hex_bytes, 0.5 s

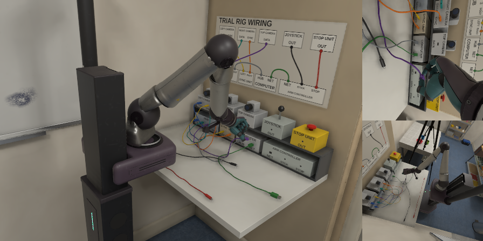R 313 537 1171, 68 72 -12, 16 1 99, 5, tips 18 33 107, 18 60 109, 7 45 63, -10 43 55, -22 42 51. Base. Camera 683, 1 36 93, 100 -4 0

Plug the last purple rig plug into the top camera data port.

8C09466DE4CC7F94B5FFF800800800800800800800800800800800800800800800800800800
